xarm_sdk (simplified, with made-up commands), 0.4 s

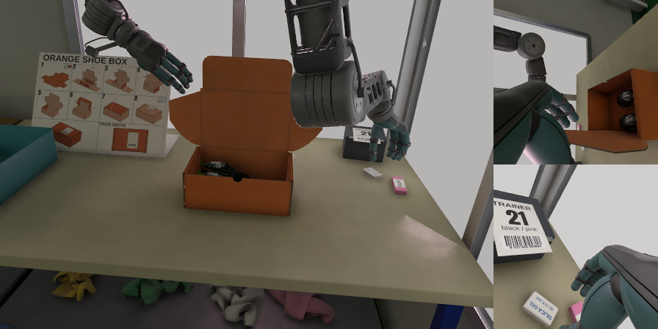R 472 -124 76, -1 0 -100, 100 -2 -1, 49, tips 15 15 124, 21 79 125, 4 79 126, -12 79 122. L -22 122 256, 65 5 -76, -14 99 -5, 65, tips 15 -7 124, 21 -87 125, 4 -87 125, -13 -87 121. Base. Camera -333 -773 495, 45 78 -43, 87 -49 4
right.set_servo_cartesian([471.9, -123.9, 75.7, -179.2, 0.1, 88.8])
right.set_gripper_position(430)
right.move_thumb(15.1, 15.2, 124.1)
right.move_index(20.7, 78.6, 125.4)
right.move_middle(3.7, 78.8, 125.5)
right.move_ring(-12.4, 79.1, 122.0)
left.set_servo_cartesian([-22.5, 122.2, 256.1, -176.2, 40.6, -169.7])
left.set_gripper_position(575)
left.move_thumb(14.6, -6.9, 124.4)
left.move_index(20.7, -87.2, 125.3)
left.move_middle(4.0, -86.5, 125.0)
left.move_ring(-12.5, -87.0, 121.4)
base.move(0.0, 0.0, 0.0)

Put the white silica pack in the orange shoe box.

right.set_servo_cartesian([477.9, -121.4, 72.8, -179.9, 0.6, 87.8])
right.set_gripper_position(429)
right.move_thumb(15.1, 14.9, 124.1)
right.move_index(20.6, 78.7, 125.5)
right.move_middle(3.7, 78.6, 125.5)
right.move_ring(-12.4, 79.1, 122.1)
left.set_servo_cartesian([-23.2, 121.0, 256.0, -176.1, 40.5, -169.7])
left.set_gripper_position(578)
left.move_index(20.6, -86.5, 125.3)
left.move_middle(4.1, -86.4, 125.0)
base.move(0.0, 0.2, 0.0)
